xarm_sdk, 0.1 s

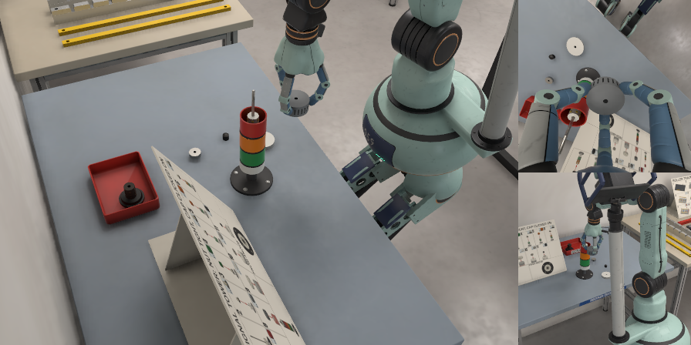R 335 67 1002, 0 0 -100, -14 99 0, 48, tips 0 -31 146, 28 16 147, -28 16 147. Base. Camera 768 804 1712, -29 -61 -74, -91 41 2
arm.set_servo_cartesian([335.0, 67.0, 1001.6, 179.9, -0.1, -171.8])
arm.set_gripper_position(287)
arm.move_thumb(0.0, -31.1, 146.3)
arm.move_index(28.1, 16.0, 146.6)
arm.move_middle(-28.4, 16.2, 146.5)
base.move(0.0, 0.0, 0.0)

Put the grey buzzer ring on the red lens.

arm.set_servo_cartesian([357.1, 64.6, 1050.4, 180.0, -0.3, -171.8])
arm.set_gripper_position(198)
arm.move_thumb(0.0, -23.2, 143.8)
arm.move_index(16.9, 9.6, 143.0)
arm.move_middle(-17.5, 10.0, 143.0)
base.move(-0.1, 0.2, 0.0)
